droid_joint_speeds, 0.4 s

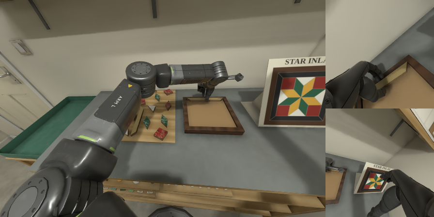R joints 133 18 -81 57 -96 95 -142, 600 -117 1227, -1 0 -100, 100 0 -1, 96, tips 15 -12 123, 21 106 124, 4 106 125, -13 107 122, -28 104 102. L joints 109 20 -107 65 68 -75 78, 692 177 891, -3 3 -100, -87 -49 1, 25, tips 14 -26 124, 24 -67 125, 6 -66 125, -10 -43 56, -22 -41 51. Torso joints 199. Base. Head 36 35. Camera 137 52 1290, 58 48 -66, 58 -81 -8

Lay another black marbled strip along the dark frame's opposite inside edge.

[0.01, 0.00, 0.00, 0.00, 0.00, 0.00, 0.00, 0.00, 0.000, 0.000, 0.000, 0.000, 0.000, 0.000, 0.000, 0.000, 0.000, 0.000, 0.000, 0.000, 0.000, 0.000, 0.000, 0.16, 0.39, -0.04, 0.35, 0.03, 0.00, -0.04, 0.37, 0.001, 0.048, 0.000, 0.000, -0.050, 0.000, 0.000, -0.054, 0.000, 0.001, 0.005, 0.018, 0.000, 0.004, 0.014, -0.002, 0.000, 0.000, 0.000, 0.00, 0.00]
